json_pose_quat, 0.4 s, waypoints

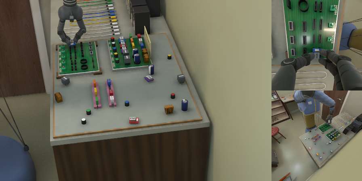R 555 137 66, -7 0 -100, -99 -12 7, 11, tips 0 -17 176, 15 17 178, -15 16 178. Base. Camera 877 -1715 1112, -1 81 -59, 100 0 -3
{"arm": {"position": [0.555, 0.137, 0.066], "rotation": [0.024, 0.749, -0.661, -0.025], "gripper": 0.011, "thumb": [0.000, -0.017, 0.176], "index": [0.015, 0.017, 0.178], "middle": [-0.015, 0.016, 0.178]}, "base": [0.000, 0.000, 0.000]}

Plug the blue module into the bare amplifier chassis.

{"arm": {"position": [0.555, 0.137, 0.059], "gripper": 0.000, "thumb": [0.000, -0.010, 0.174], "index": [0.015, 0.010, 0.176], "middle": [-0.015, 0.010, 0.176]}, "base": [0.000, 0.001, 0.000]}
